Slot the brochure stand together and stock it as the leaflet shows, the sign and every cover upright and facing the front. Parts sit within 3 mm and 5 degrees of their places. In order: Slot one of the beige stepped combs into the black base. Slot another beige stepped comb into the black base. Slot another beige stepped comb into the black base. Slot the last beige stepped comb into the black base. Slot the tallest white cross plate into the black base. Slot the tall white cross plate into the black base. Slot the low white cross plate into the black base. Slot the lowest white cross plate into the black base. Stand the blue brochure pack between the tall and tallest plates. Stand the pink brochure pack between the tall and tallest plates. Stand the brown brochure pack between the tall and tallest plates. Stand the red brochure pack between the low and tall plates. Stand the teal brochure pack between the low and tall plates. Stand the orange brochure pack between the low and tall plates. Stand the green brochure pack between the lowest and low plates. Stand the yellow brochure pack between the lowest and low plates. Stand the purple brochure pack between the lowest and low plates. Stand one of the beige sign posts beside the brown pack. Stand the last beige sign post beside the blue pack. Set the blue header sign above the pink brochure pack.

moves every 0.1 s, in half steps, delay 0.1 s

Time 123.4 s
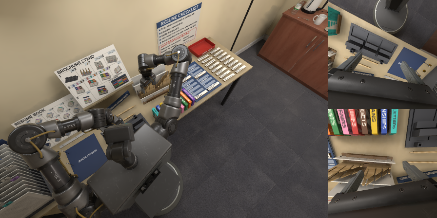C561 R466739428500600500435500424110e521647411 L421723332500600500435500424110e379626291

hold
R500496500 L500496500
R500488500e500488500 L500488500e500488500
R500476498e500476500 L500476500e500476500
R500466498e500466500 L500466498e500466500
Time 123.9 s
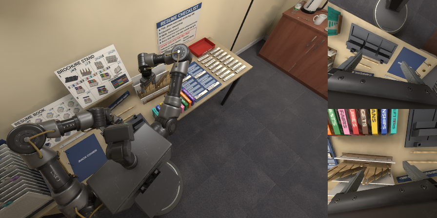C561 R466737428500600500435500424110e521646411 L421721332500600500435500424110e379625290

R500458498e500460500 L500458498e500460498
R500448500e500454498 L500448500e500454496
R500450500e500454498 L500450500e500454496
R500456500e500458500 L500458498e500458498
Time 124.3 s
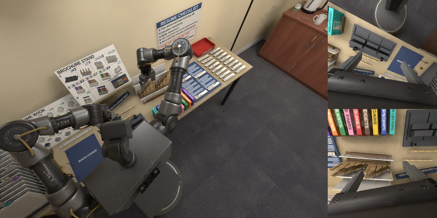C561 R466727428500600500435500424110e522637411 L421711332500600500435500424110e379617290

R500460500e500460500 L500460498e500460500
R500460500e500460500 L500460500e500460500
R500462500e500460500 L500462500e500460502
R500460498e500460500 L500460500e500460500
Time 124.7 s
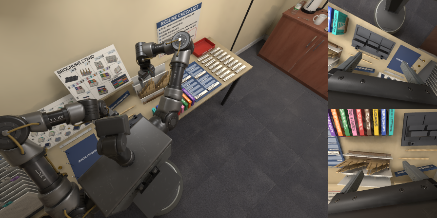C561 R466718428500600500435500424110e522628411 L421702332500600500435500424110e379607290

R500462498e500462500 L500462498e500462500
R500460500e500462500 L500460498e500462500
R500458500e500460500 L500460500e500460500
R500458500e500458500 L500458500e500458500
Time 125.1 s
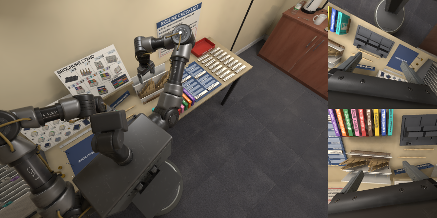C561 R466710428500600500435500424110e522620411 L421693332500600500435500424110e379599290

R500462498e498460500 L500462500e500460502
R500460498e498460500 L500460500e500460500
R500460500e500460500 L500460500e500460500
R500460500e500460500 L500460498e498460500
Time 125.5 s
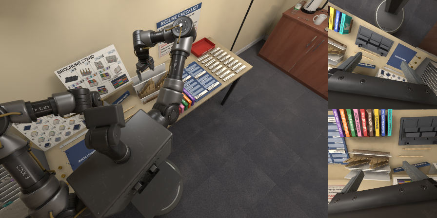C561 R466701428500600500435500424110e522611411 L421684332500600500435500424110e379590290

R500462500e500460502 L500462498e498460502
R500466500e498462504 L500466500e498462504
R498474500e498470504 L500474500e499468506
R500488498e498484502 L500488500e500484504
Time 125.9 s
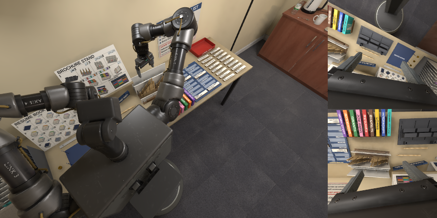C561 R466693428500600500435500424110e521602411 L421676332500600500435500424110e379581290

R500496500 L498496500
hold
hold
hold
B500500502
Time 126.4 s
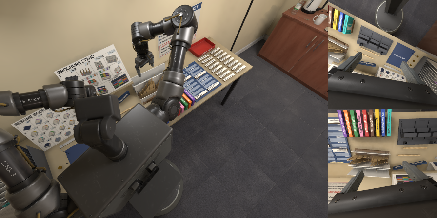C561 R466692428500600500435500424110e521600411 L421676332500600500435500424110e379579291

R500498498 B500500507
B500500514
B500500522
R496498498 B500500530
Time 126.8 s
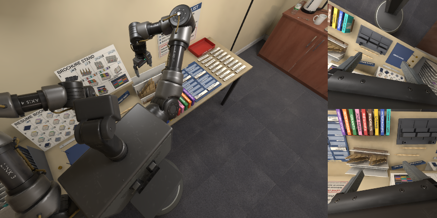C561 R462692428500600500437500423110e518600412 L419676331500600500437500422110e379579289

B500500537
R496498498 B500500543
B500500550
B500500555
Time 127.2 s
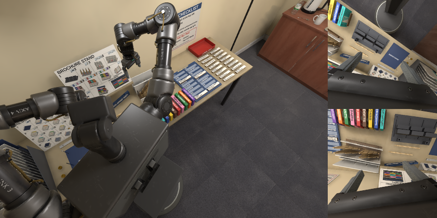C561 R442692426500600500447500415110e502600417 L412676324500600500447500415110e377579279

B500500560
R498500498 B500500566
L498500496 B500500571
B500500575
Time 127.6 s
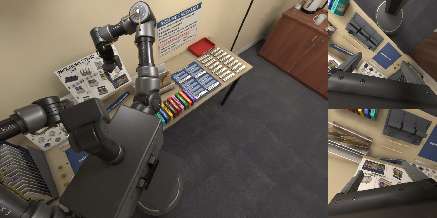C561 R413692418500600500464500407110e475600420 L403676312500600500464500407110e377579262

B500500578
B500500580
B500500580
B500500582
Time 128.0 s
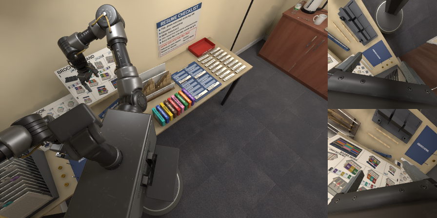C561 R379692400500600500487500401110e439600417 L394676295500600500487500401110e381579240

B500500584
B500500581
B500500581
B500500581
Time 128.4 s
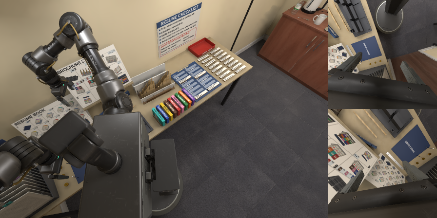C561 R350692373500600500512500401110e404600405 L391676275500600500512500401110e392579219

B500500578
B500500574
B500500570
B500500565
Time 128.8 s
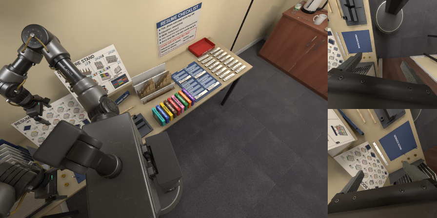C561 R329692342500600500535500406110e374600385 L392676256500600500535500406110e406579201

B500500560
B500500556
B500500550
R502498502 B500500544
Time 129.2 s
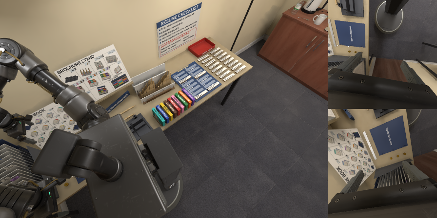C561 R318692316500600500551500414110e354600365 L396676242500600500551500414110e420579191

L500498502 B500500537
B500500529
R500500504 B500500522
B500500514
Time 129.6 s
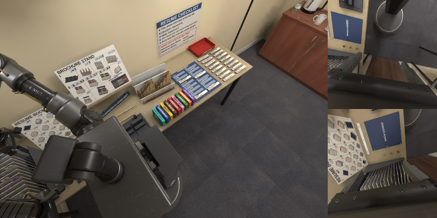C561 R315692300500600500560500420110e344599351 L399676235500600500560500420110e430579186

R500500504 L500500504 B500500507
B498500502
B492500499
B485500499
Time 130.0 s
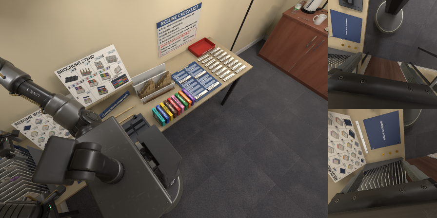C561 R314692297500600500561500421110e342600348 L400676234500600500562500421110e432579185

B478500499
L508498503 B471500499
B464500499
B458500499
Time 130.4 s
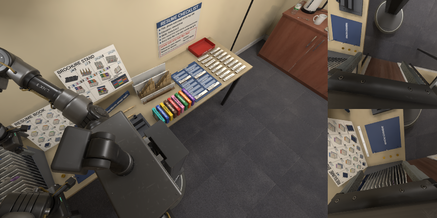C561 R323692304500600500561500421110e349600354 L408676241500600500562500421110e439579191

B453500500
B448500500
B443500499
B438500499
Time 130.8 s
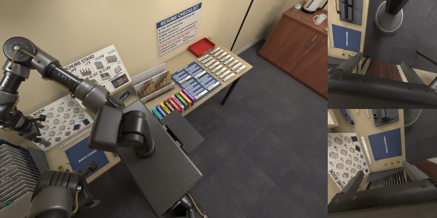C561 R340692318500600500561500421110e365600367 L425676254500600500562500421110e455579203

B435500499
B433500499
B430500499
B429500499
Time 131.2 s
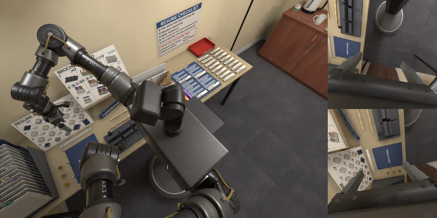C561 R363692336500600500561500421110e388600384 L448676272500600500561500421110e477579221

B428500499
B429500499
B430500499
R500500498 B431500499
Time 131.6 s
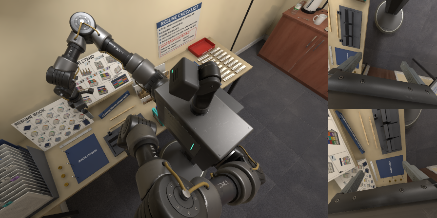C561 R388692356500600500561500420110e413600404 L473676292500600500561500421110e502579240

B434500499
B437500499
B441500499
B444500499
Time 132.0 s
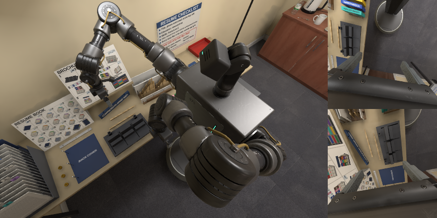C561 R411692374500600500560500420110e437600422 L496676310500600500561500421110e525579258

B449500499
B454500500
B460500500
B466500500
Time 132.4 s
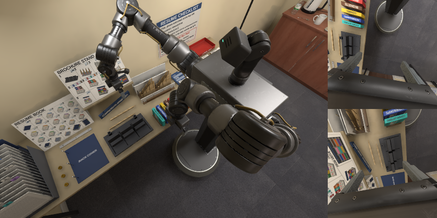C561 R429692387500600500560500420110e455600436 L513675323500600500561500421110e543579272

B474500500
B480500500
B487500500
B494500500
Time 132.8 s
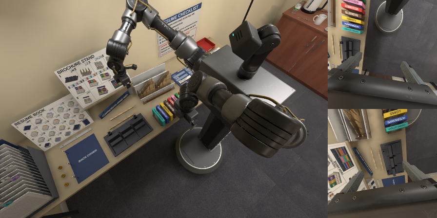C561 R437692394500600500560500420110e465600444 L522676329500600500561500421110e553579279

B498500497
B501500492
B501500485
B500500479
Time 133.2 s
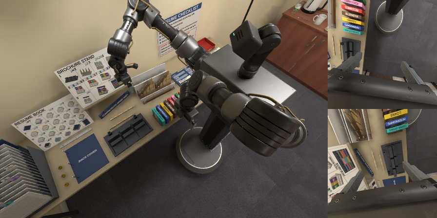C561 R438692396500600500559500419110e467600446 L522676330500600500559500420110e553579281

R502500506 B500500472
L502498506 B500500466
B500500460
B500500455
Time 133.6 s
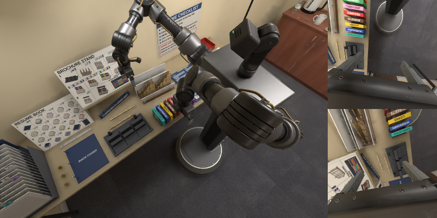C561 R442692411500600500551500414110e474600456 L519676338500600500552500414110e546579284

B500500450
B500500444
R502498502 B500500439
B500500435
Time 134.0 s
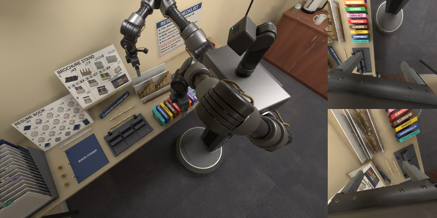C561 R451692435500600500537500407110e489600473 L515676350500600500537500407110e535579292

B500500431
B500500427
L500500500 B500500424
R502500500 B500500422
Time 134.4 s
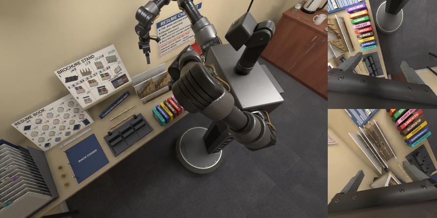C561 R469692464500600500516500401110e514600493 L514676367500600500517500401110e521579306

B500500420
B500500418
B500500417
B500500417
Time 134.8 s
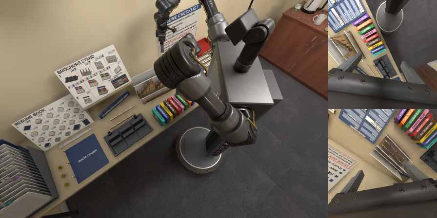C561 R498692491500600500491500400110e548600508 L517676387500600500492500400110e509579326

B500500417
B500500416
B500500417
B500500418
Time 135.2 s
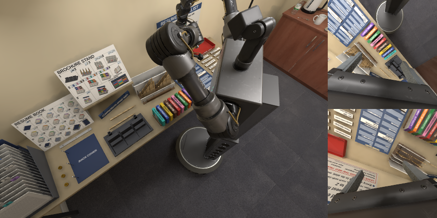C561 R533692511500600500466500406110e586600515 L525676405500600500467500406110e501579349

B500500422
B500500424
B500500426
B500500429
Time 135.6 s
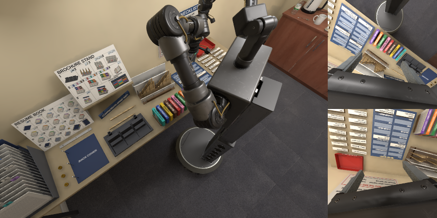C561 R570692522500600500445500417110e622600512 L536676421500600500445500416110e500579371

B500500434
B500500439
B500500442
B500500448
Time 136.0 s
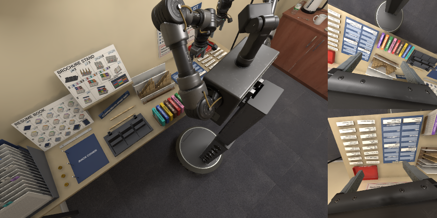C561 R601692523500600500429500429110e652600503 L548676431500600500430500429110e503579390

R496498498 B500500453
B500500460
B500500465
R498500500 L498500498 B500500471
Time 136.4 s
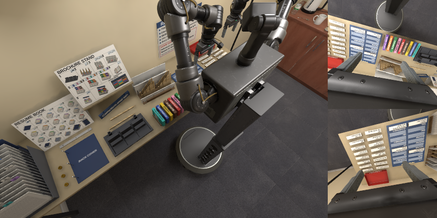C561 R622692521500600500420500439110e671600493 L558676436500600500421500439110e508579403

L498500498 B500500478
B500500485
R496498500 B500500491
hold
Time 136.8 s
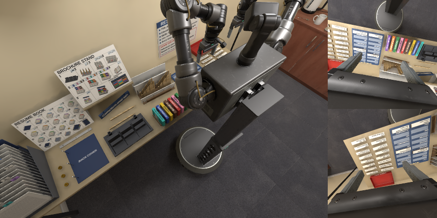C561 R632692519500600500417500444110e680600488 L562676438500600500417500444110e511579409

hold
hold
R500500498
hold
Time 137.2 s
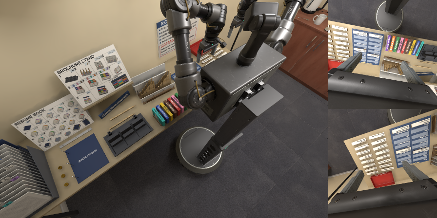C561 R632692519500600500417500445110e680600487 L562676438500600500417500444110e511579409

hold
hold
L496502500500496500460
L490506501500488500460
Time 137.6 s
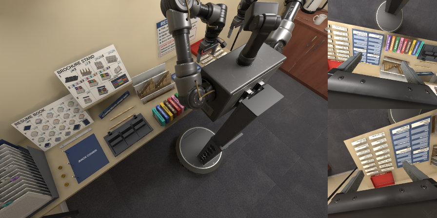C561 R632692518500600500417500445110e680600487 L562676438500600500417500444110e511579409

L478516502500472500460
L466524505500454500460
L452534506500436500460
L442540507500422500460
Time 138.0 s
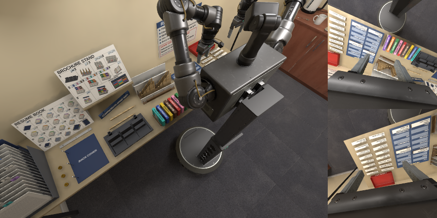C561 R632692518500600500417500445110e680600487 L557680439500600500435500424066e507582411

L439542509500418500463
L439544509500416500500e452534506
L438544507500416500500
L440544507500416500500
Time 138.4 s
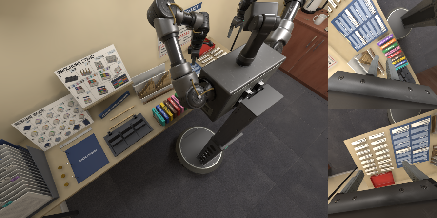C561 R632692518500600500417500445110e680600487 L543689441500600499492500400022e496590413

L440544507500416502500
L441544509500414502500
L439544509502414502500e456538498
L439544509502416500500e455536494
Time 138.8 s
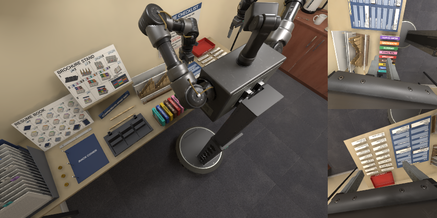C561 R632692518500600500417500445110e680600487 L530699443500600500554500416022e485599414

L439542509500416500500
L438544507500414500500
L438544507500416502500
L441544509500416502500
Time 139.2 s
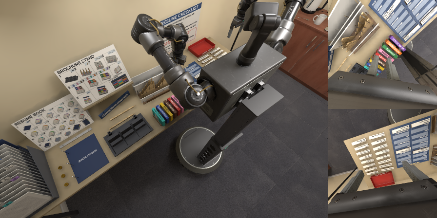C561 R632692518500600500417500445110e680600487 L517709444500600500594500466022e475608412

L441544509500414500500
L439544509502416500500e465540485
L439544509502416502500
L439544509500416502500
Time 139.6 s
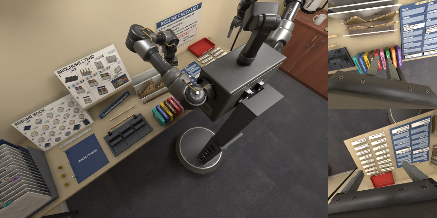C561 R632692518500600500417500445110e680600487 L503719447500600500596500529022e467618409

L440544507500416500500
L439544509500414500500
L439544509500416500500
L441544509500416502500e479540486
